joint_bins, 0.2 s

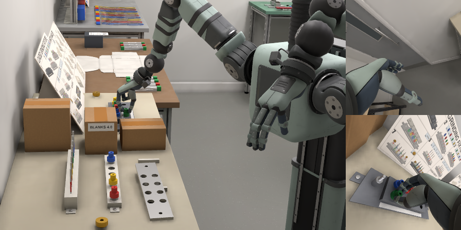R joints 148 35 -67 117 -30 16 -18, 280 -596 54, 0 0 -100, 70 -71 -1, 11, tips 13 26 105, 20 51 105, 6 49 105, -9 36 48. L joints 166 55 44 99 80 -13 -43, 470 381 330, 0 0 -100, -97 -23 0, 81, tips 13 10 103, 18 -89 104, 3 -89 105, -11 -90 102. Torso joints 728. Base. Camera 1155 1148 718, -49 -80 -33, -86 51 4

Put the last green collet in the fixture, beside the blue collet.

128 128 128 128 128 128 128 48 128 126 128 128 131 128 128 131 128 128 128 128 128 128 128 128 128 128 128 255 128 128 128 128 128 128 128 128 128 128 128 128 128 128 128 128
